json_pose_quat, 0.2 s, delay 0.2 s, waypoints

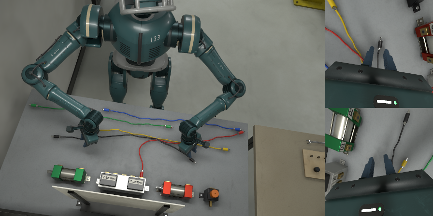R 478 -227 99, 18 -30 -94, -87 -50 0, 27. L 490 290 71, 24 27 -93, 75 -66 0, 27. Base. Camera 863 28 1343, -43 8 -90, -4 99 10
{"right": {"position": [0.478, -0.227, 0.099], "rotation": [0.088, 0.851, -0.494, 0.155], "gripper": 0.027}, "left": {"position": [0.490, 0.290, 0.071], "rotation": [0.077, -0.896, -0.405, -0.167], "gripper": 0.027}, "base": [0.000, 0.000, 0.000]}

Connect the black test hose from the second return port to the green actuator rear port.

{"right": {"position": [0.447, -0.317, 0.084], "rotation": [0.109, 0.769, -0.615, 0.136]}, "left": {"rotation": [0.077, -0.893, -0.412, -0.166]}}
